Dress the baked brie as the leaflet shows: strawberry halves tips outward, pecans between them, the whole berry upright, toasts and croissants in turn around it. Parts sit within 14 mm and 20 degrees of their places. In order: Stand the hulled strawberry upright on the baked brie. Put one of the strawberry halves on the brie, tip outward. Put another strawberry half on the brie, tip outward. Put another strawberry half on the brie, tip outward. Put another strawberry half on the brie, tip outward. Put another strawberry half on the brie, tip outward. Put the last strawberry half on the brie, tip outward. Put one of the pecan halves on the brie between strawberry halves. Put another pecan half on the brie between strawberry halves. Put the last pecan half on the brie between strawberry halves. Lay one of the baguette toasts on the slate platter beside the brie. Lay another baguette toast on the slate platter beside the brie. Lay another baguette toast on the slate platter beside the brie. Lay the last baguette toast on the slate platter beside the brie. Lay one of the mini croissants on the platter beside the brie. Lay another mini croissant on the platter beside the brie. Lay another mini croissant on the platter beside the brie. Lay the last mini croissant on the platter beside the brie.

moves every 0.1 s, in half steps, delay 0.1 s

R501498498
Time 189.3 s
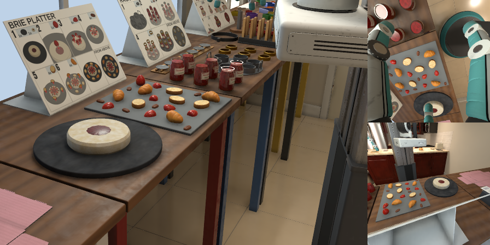C524 R542554623500600500484500401158t500410647i585472647m553573647r447573647l415472647e571430547

R501502498
R500512500e500514500
R500526500e500528500
R501538498e500538500
R501546498e498542503
R501550498e500544504
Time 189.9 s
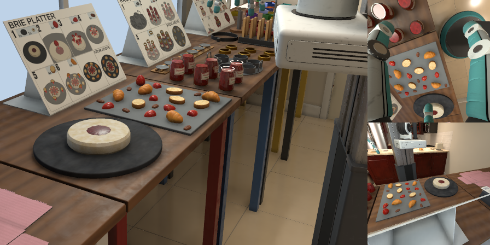C524 R542559623500600500484500401158t500410647i585472647m553573647r447573647l415472647e571435548

R501544498e499544502
R501540498e500542500
R501538498e500540500
R501540498e500540500
R501540498e500542500
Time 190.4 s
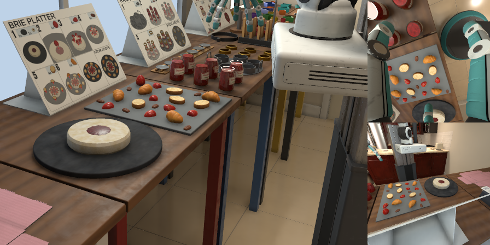C524 R542572623500600500484500401158t500410647i585472647m553573647r447573647l415472647e571446548

R501540498e500542500
R500538500e501540498
R500538500e500540500
R501538498e501540498
R501540498e500542500
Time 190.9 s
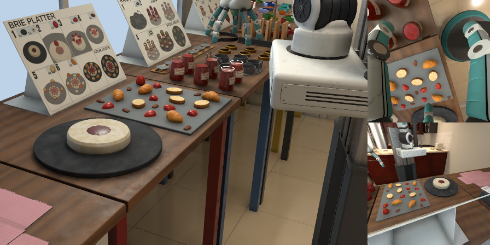C524 R542583623500600500484500401158t500410647i585472647m553573647r447573647l415472647e571457548

R501538498e501542498
R501528498e503540492
R500514500e503524492
hold
hold
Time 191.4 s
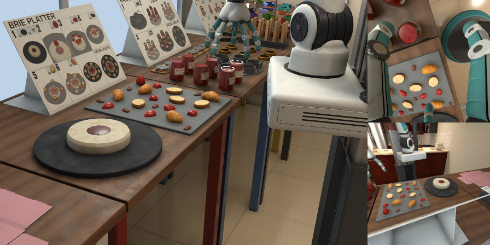C524 R542591623500600500484500401158t500410647i585472647m553573647r447573647l415472647e571467547

hold
hold
R501500498
Ri502500499l498500499
Ri509497496l491497496
Ri513496493l487496493
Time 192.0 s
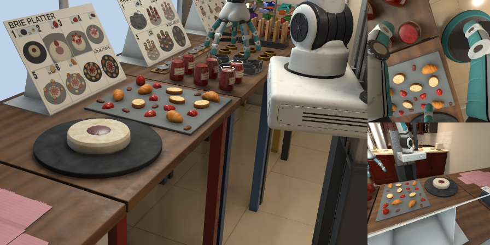C524 R542591623500600500484500401158t500410647i586472646m553573647r447573647l414472646e571467547

Ri517494490l483494490
Ri513496492l487496492
Ri512496491l488496491
Ri510497491l490497491
hold
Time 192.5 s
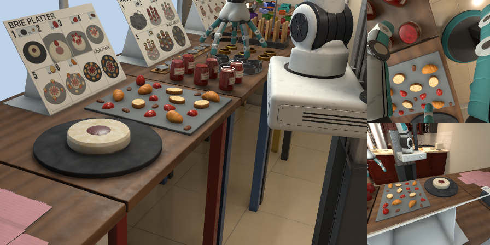C524 R542591623500600500484500401158t500410647i606465634m553573647r447573647l394465634e571467547

Ri505498496l495498496
R496492500500506500500t500503500m498497500r502497500
R488478500500516500500t500507500m496494500r504494500
R471472505500522500500t500510500m494492500r506492500
R447480509500524500500t500511500m494492500r506492500
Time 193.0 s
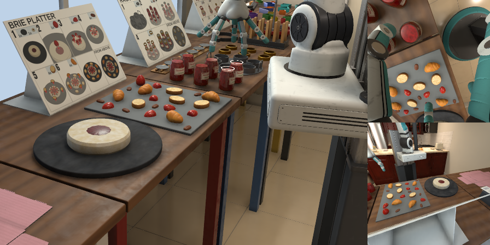C524 R540588624500600500477500403153t500415647i613463629m550568647r450568647l387463629e571467547

R426494512500526500500t500509500m494492500r506492500
R415506514500526500500t500507500m494492500r506492500
R414516516500524500500t500505500m494491500r506491500
R414520516500524500500t500505500m494491500r506491500
R412522515501524503500t500506500m494491500r506491500
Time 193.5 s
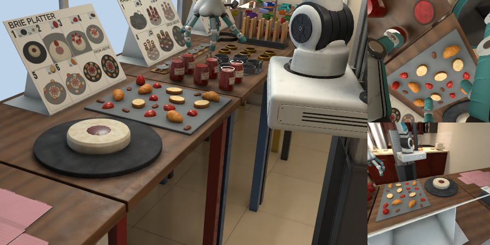C524 R520589628501600500455500411123t500428647i613463629m540555647r460555647l387463629e563471552

R412522515501524503500t500507500m493491500r507491500
R415522514502524501500t500508500m493491500r507491500
R415522514502526501500t500508500m493491500r507491500
R415524514501526503500t500508500m493491500r507491500
R414524516499524502500t500508500m493491500r507491500
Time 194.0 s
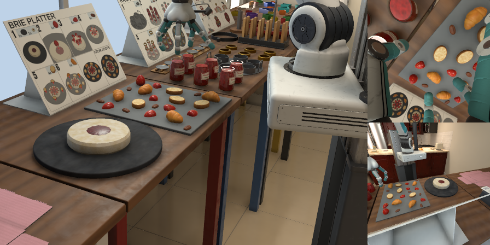C524 R496595632501600500435500424094t500439647i613463629m531542647r469542647l387463629e550480561

R415522514500524500500t500508500m493490500r507490500
R418524514502524501500t500509500m493490500r507490500
R420524513501524503500t500510500m493490500r507490500
R428524513501526503500t500511500m497495500r503495500
R440524512502526501500t500511499m497496499r503496499
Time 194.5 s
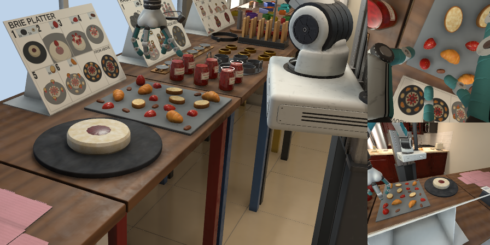C524 R473602636501600499419500441062t500453647i613463629m521529647r479528647l387463629e536493569

R458524506502524501500t500512499
R476518504502518501500t500503499m498497499r502497499
R491506499t500510496i498501502m493491496r507491496l502501502
R499498497501502503500t500501500i500501500m500500501r500500501l500501500
Rt500502501m501502501r499502501
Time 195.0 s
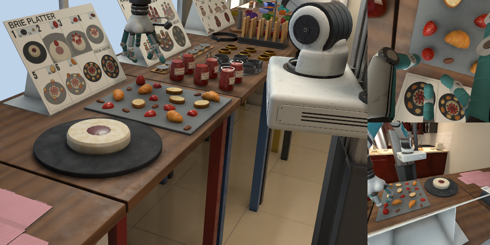C524 R464607638500600500411500454042t500467644i612463630m516522645r484522645l388463630e530502571

R503498499500500500500t500500502i501500499l499500499
Rt500504499i499500500m498497499r502497499l501500500
Rt500512495i494501505m493490495r507490495l506501505
R502516497t500500501i501499499m501501500r499501500l499499499
R504546498t500497502
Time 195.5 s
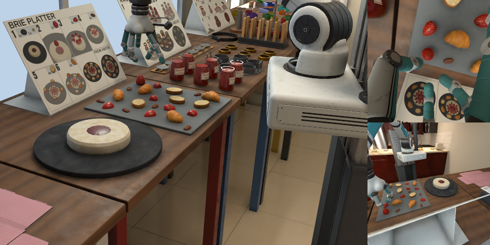C524 R464607638500600500411500455034t500474643i610464632m514520644r486520644l390464632e530502572

R506568499
R506570502
R504560500
R503546499
R502532497
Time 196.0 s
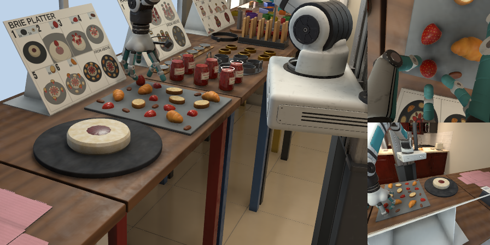C524 R465624638500600500411500454047t500469646i613463629m519526646r481526646l387463629e527509575

R502522497
R501510498
R503502499
hold
hold
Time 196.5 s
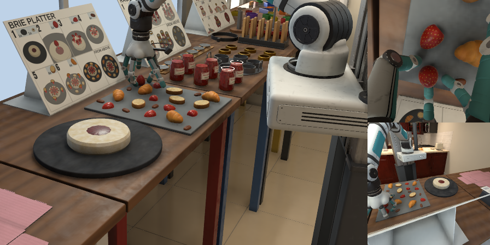C524 R465629638500600500411500455047t500468646i613463629m519526646r481526646l387463629e526512576

Rt500503500m498498500r502498500
Rt500505500m498497500r502497500
Rm498496500r503496500
Rt500505500m498496500r502496500
Rt500504500m497496500r503496500
Rt500504500r503496500
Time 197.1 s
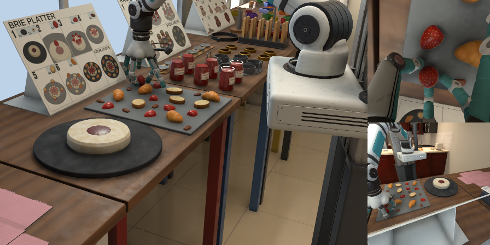C524 R465629638500600500411500455037t500475646i613463629m516522646r484522646l387463629e526512576

Rt500505500m497497500r503496500
Rt500505500m497496500r503496500
Rt500499500r500500499
Rt500502499m499499499r501498499
Rt500503498i497501503l503501503
Ri495502504r502498499l505502504
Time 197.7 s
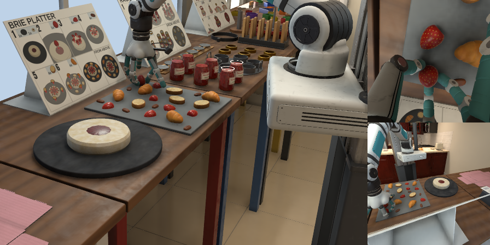C524 R465629638500600500411500455030t500477647i613463629m513518647r486519647l387463629e526512576

R501498498
hold
Ri498501502l502501502
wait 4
R502496497
hold
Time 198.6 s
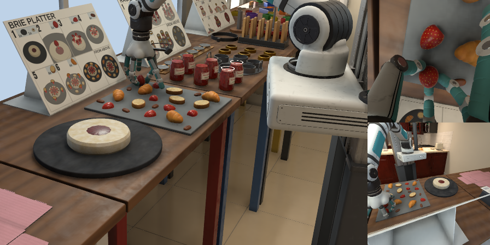C524 R465629638500600500411500455030t500478646i606466635m514519646r487519647l394466635e526512576

R502496497
hold
hold
R501478498
R502456494500496500500
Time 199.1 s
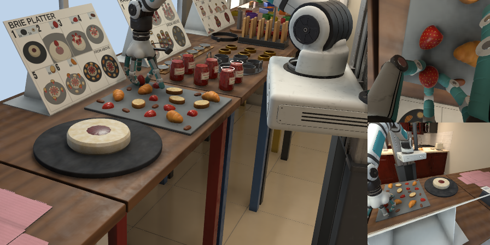C524 R465628638500600500411500455030t500478646i606466635m514519646r487519647l394466635e526512576

R498438473500490500500
R494432446500484500500
R491442421500482500500
R491462404500482500500
R489478395500482500500
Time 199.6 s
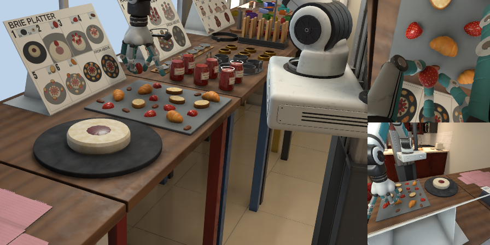C524 R464614625500600500417500444030t500478646i606466635m514519646r487519647l394466635e529500568

R486486396500482500500
R488488397498484499500
R489490395498484499500
R489490395498482499500
R487490394498482499500
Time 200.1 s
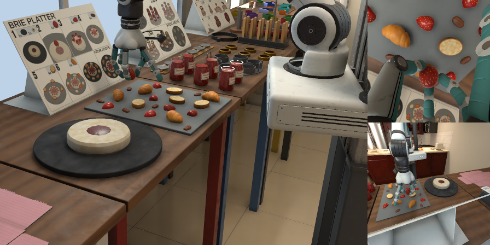C524 R460611597500600501427501432030t500478646i606466635m514519646r487519647l394466635e529488554

R487490394499482502500
R489490395499482502500
R490490396498482499500
R488490397498482499500
R488492397500482500500
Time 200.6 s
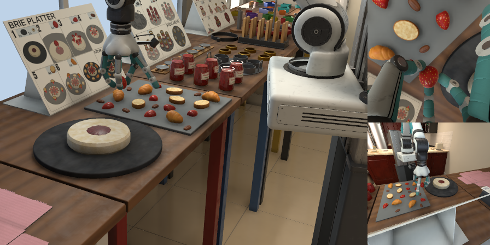C524 R457608569500600500440501420030t500478646i606466635m514519646r487519647l394466635e530482540

R488490397499482502500
R489490395497482501500
R489490395498482499500
R489490395498482499500i499500501m499498499r501497499l501500501
R489492398499482502500
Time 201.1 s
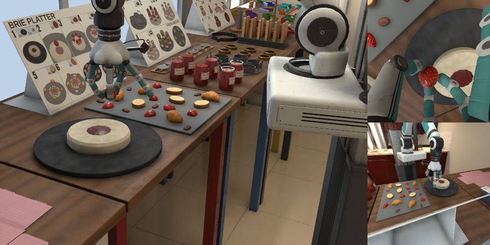C524 R453606540500600501454501411030t500478646i606466635m514519646r487519647l394466635e530479528

R489496403499482502500
R491498411498484499500i501500499l499500499
R492504431498484499500
R496510455499484502500
R499508480499488502500i499500500l501500500
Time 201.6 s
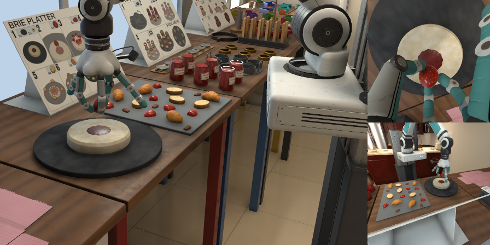C524 R450607517500600501469501405029t500478646i606466635m514519646r486519647l394466635e529479518

hold
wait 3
R503498502
hold
R502498504
hold
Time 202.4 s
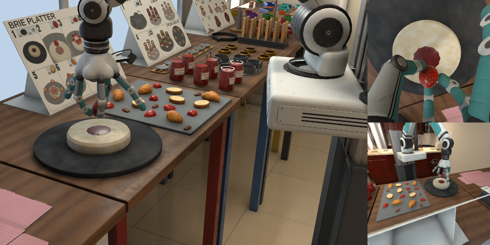C524 R450608516500600500472500404029t500478646i605466635m514519646r486519647l395466635e528480517

hold
hold
R503520502
R503542502
R502546504
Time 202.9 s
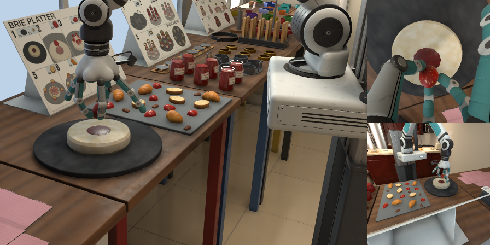C524 R450611516500600500472500404029t500478646i605466635m514519646r486519647l395466635e528480517

R501534503
R502522501
R504512500t500501499m499499499r501498499
Rt500501500m499500500r500499500
R502500501t500499500m500501500r500501500
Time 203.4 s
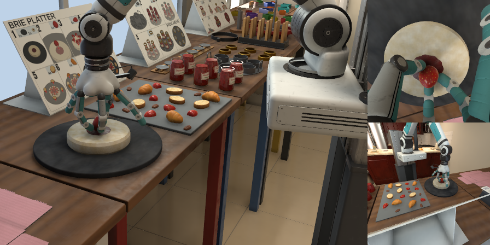C524 R450618516500600500472500404030t500478646i605466635m514518646r486519647l395466635e523484517

Rm501501500
Rt500499500m501501500r499501500
Rt500499500m501501500r499501500
Rt500497500m502503500r498503500
Rt500496500i502499499m502502500l498499499
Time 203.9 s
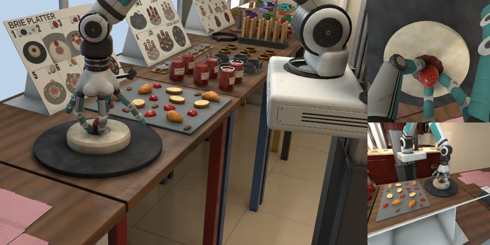C524 R450618516500600500472500404033t500476647i605466635m515520646r485520647l395466635e523484517

Ri505498496l495498496
Ri506498496l495498496
Ri505499496l495499496
Ri503499497
Rl498499498
hold
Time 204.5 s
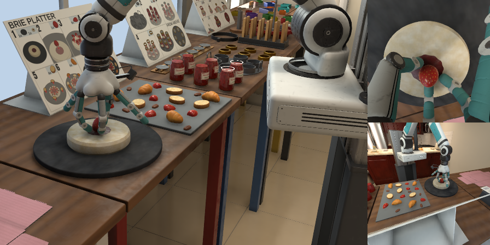C524 R450618516500600500472500404039t500472647i612464630m516522646r484523647l388464630e523484517

Ri501500499
R503496502t500502500m499499501r501498500
R503478502t500505500m497497501r503496500
R506456506500496500500t500503499i499500501m499499499r502498499l501501502
R515438524500486500500t500501500i501500500m499499500r501499500l499500500
R532432547500476500500t500502499m498498499r501498499
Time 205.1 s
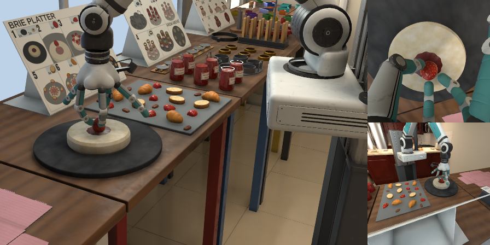C524 R450612517500600500474500403033t500476646i612464629m515520646r486520646l387463629e525482518

R546448570498472499500i497501502l501500501
R558474584498472499500t500499500i499500500m500499500r500499500l500500499
R560494591500474500500t500501500i498500501m500499500r501499500l502501502
R562502592500474500500t500500501i502499498r500500501l500500499
R562506592501472498500t500501500i501500500m499499500r501499500l499500499
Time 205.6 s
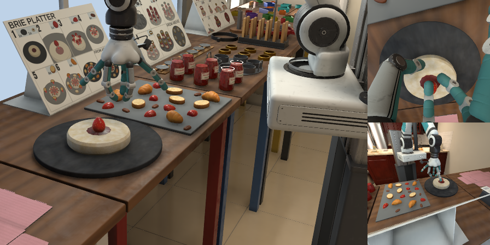C524 R463604537500600499499499400030t500477646i611464630m514518646r486519646l390464632e538474525

R562508592503472499500m500500501r500500501l496499496
R562508592503472499500i501500500r500500499l496499496
R562506592500472500500m500501500r500501500
R560508591500474500500r500500499
R560510591503474499500
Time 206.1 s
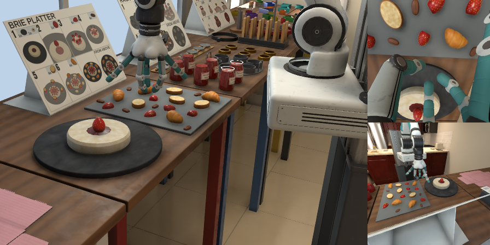C524 R480606562500600499525499403030t500478646i612464630m513518647r487519646l391465632e545471533

R559510586503472499500
R555512578500472500500
R542516560500472500500r500500501
R530518543503474499500
R515512521503484499500
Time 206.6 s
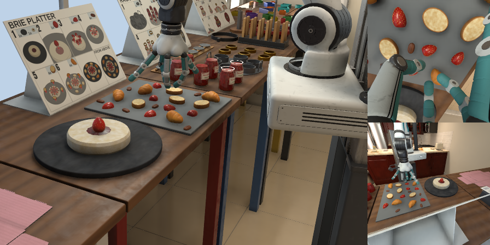C524 R493610582500600499549499413030t500478646i612464630m513519647r487519646l391465632e548472542

hold
hold
hold
hold
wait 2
R501500498
